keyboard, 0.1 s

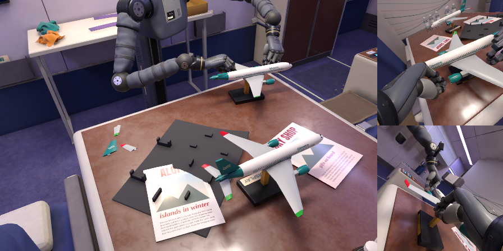R 156 612 1142, 69 72 -6, 72 -68 11, 0, tips 15 41 124, 24 50 125, 7 50 125, -10 41 61, -21 40 55. L 321 617 1195, -31 94 -14, -26 6 96, 0, tips 15 -41 123, 24 -50 125, 6 -49 125, -10 -42 60, -22 -40 55. Base. Camera 1444, -4 62 78, 100 7 0

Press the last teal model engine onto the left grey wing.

-
